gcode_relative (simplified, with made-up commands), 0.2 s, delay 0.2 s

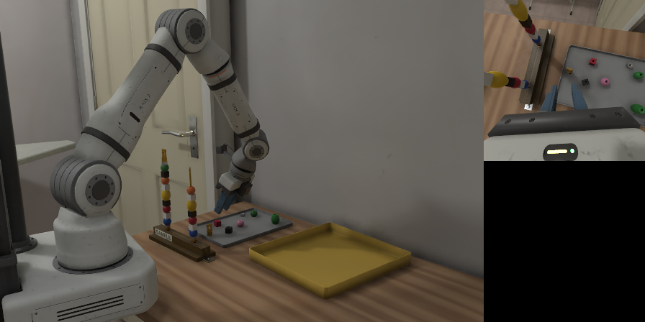R 477 233 107, -25 43 -87, 87 49 -1, 27. Base. Camera -159 -1109 614, 45 86 -24, 88 -47 -3

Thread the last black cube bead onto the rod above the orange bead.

G91 G1 X12.8 Y15.6 Z-14.3 A-0.1 B0.1 C3.9 S26.9
